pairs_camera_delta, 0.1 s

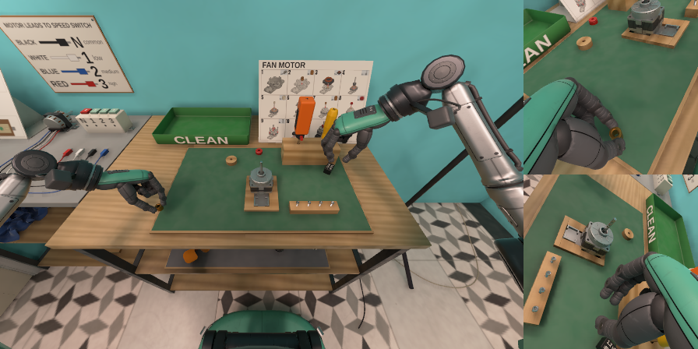R 199 -45 449, 0 68 74, -97 -19 17, 20, tips 15 29 124, 23 64 125, 6 64 125, -10 40 66, -21 39 59. L -280 82 467, 32 80 51, -61 58 -53, 3, tips 15 -34 125, 16 -60 125, 6 -44 66, -10 -41 58, -21 -41 53. Base. Head 0 39. Camera 455, 0 -68 -74

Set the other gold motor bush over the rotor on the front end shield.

R: position x=+0 y=+0 z=+0 grip=+1 thumb thumb_x=+0 thumb_y=-1 thumb_z=+0 index index_x=+0 index_y=+1 index_z=+0 middle middle_x=+0 middle_y=+0 middle_z=+0 ring ring_x=+0 ring_y=+1 ring_z=+0 little little_x=+0 little_y=+0 little_z=+0 | L: position x=+35 y=-29 z=-15 rotation rx=+0.0 ry=+2.7 rz=+2.9 grip=-3 thumb thumb_x=+1 thumb_y=-8 thumb_z=-2 index index_x=+1 index_y=+7 index_z=-2 middle middle_x=+0 middle_y=-1 middle_z=-2 ring ring_x=-1 ring_y=-1 ring_z=-1 little little_x=+0 little_y=+0 little_z=+0 | base forward=+0 left=+0 turn_left=+0.0
